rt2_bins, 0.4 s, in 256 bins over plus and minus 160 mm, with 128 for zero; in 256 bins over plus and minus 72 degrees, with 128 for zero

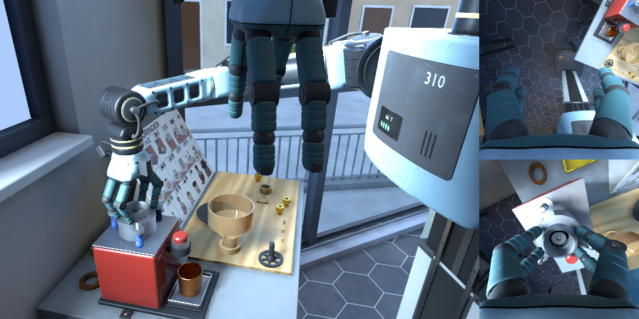R 560 -203 207, -1 0 -100, -66 -75 1, 49, tips 19 -32 131, 19 33 131, -19 32 131, -19 -32 130. L 383 152 506, 0 0 -100, 0 -100 0, 112, tips 19 66 131, 19 -66 131, -19 -66 131, -19 66 131. Base. Camera 460 435 605, -17 -89 -42, -98 17 3

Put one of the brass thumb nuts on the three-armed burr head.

0 101 100 153 128 128 128 174 128 133 128 128 122 127 128 122 128 128 133 128 128 128 128 128 128 128 0 128 128 128 128 128 128 128 128 128 128 128 128 128 128 128
